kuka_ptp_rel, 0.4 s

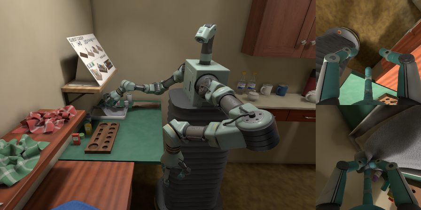R joints 37 37 -29 89 48 -76 -70, 672 -346 897, 72 -4 -70, -30 88 -36, 6, tips 0 -12 145, 6 6 142, -12 3 145. L joints 25 97 -53 138 95 -79 -50, 245 416 905, 0 0 -100, 50 87 0, 60, tips 0 38 146, 33 -19 146, -33 -19 146. Torso joints 409. Base. Camera 358 964 1511, -7 -90 -43, -100 7 4

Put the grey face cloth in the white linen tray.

R: PTP_REL {A1 3.88, A2 -3.49, A3 -1.80, A4 -11.26, A5 -2.33, A6 6.99, A7 -5.60}
R: GRIP(9.3)
L: GRIP(59.8)
